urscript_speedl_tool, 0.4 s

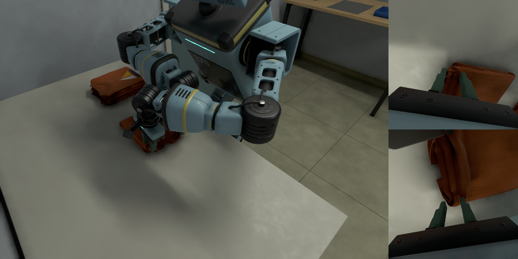R -53 605 673, -11 99 13, -65 -17 74, 33. L -156 604 585, -12 98 13, -65 -17 74, 33. Base. Camera 1443, 0 67 74, 100 0 0

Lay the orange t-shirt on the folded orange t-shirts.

speedl(in_tool([-0.001, -0.037, -0.039, 0.23, 0.01, 0.00]), a=5) # right
rq_move(163) # right
speedl(in_tool([0.000, -0.037, -0.040, 0.23, 0.00, 0.00]), a=5) # left
rq_move(163) # left
set_base([0.000, 0.000, 0.000])
